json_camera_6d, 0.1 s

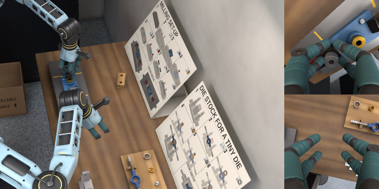R -150 114 1655, 29 44 85, 50 69 -53, 38, tips 19 -27 131, 19 27 131, -19 27 131, -19 -27 131. L -292 -105 1942, -8 64 77, -40 68 -61, 3, tips 19 9 131, 19 -9 132, -19 -20 131, -19 20 131. Base. Camera 2387, 8 -64 -76
{"right": {"position": [-0.150, 0.114, 1.655], "rotation": [0.816, -0.577, 0.016, 0.497, 0.689, -0.527], "gripper": 0.038, "thumb": [0.019, -0.027, 0.131], "index": [0.019, 0.027, 0.131], "middle": [-0.019, 0.027, 0.131], "ring": [-0.019, -0.027, 0.131]}, "left": {"position": [-0.292, -0.105, 1.942], "rotation": [0.915, 0.354, -0.195, -0.395, 0.684, -0.613], "gripper": 0.003, "thumb": [0.019, 0.009, 0.131], "index": [0.019, -0.009, 0.132], "middle": [-0.019, -0.020, 0.131], "ring": [-0.019, 0.020, 0.131]}, "base": [0.000, 0.000, 0.000]}

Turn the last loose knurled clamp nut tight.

{"right": {"position": [-0.150, 0.114, 1.655], "rotation": [0.816, -0.578, 0.015, 0.498, 0.689, -0.527], "gripper": 0.038, "thumb": [0.019, -0.027, 0.130], "index": [0.019, 0.027, 0.131], "middle": [-0.019, 0.027, 0.131], "ring": [-0.019, -0.027, 0.131]}, "left": {"position": [-0.300, -0.099, 1.935], "rotation": [0.493, 0.694, -0.526, -0.866, 0.332, -0.373], "gripper": 0.003, "thumb": [0.019, 0.009, 0.131], "index": [0.019, -0.009, 0.132], "middle": [-0.019, -0.003, 0.125], "ring": [-0.019, 0.003, 0.125]}, "base": [0.000, 0.000, 0.001]}
